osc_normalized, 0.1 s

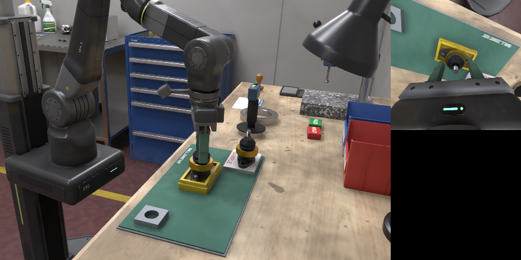R 564 -82 83, 0 0 -100, -54 84 0, 57. Camera 904 -777 457, -42 82 -38, 88 47 3

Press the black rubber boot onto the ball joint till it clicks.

[0.000, 0.000, 0.078, 0.000, 0.000, 0.000, -0.04]
